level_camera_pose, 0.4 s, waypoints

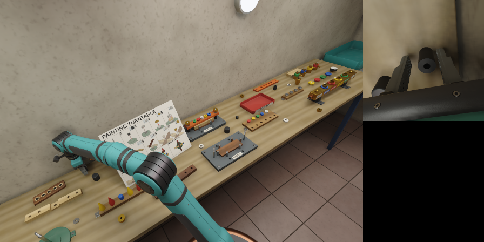R -629 819 637, 0 100 0, -51 0 86, 42. Base. Camera 840, -7 64 77, 99 11 0
R343705409500600500449500586042 B500500500

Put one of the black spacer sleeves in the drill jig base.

R343705409500600500449500586002
